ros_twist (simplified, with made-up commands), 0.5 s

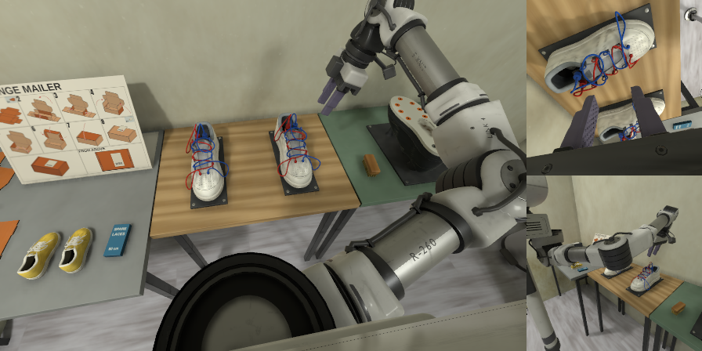R 709 -254 257, 4 33 -94, -99 13 0, 40. Base. Head -9 54. Camera 243 -12 618, 59 -10 -80, -16 -99 0

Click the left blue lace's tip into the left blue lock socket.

finished: true
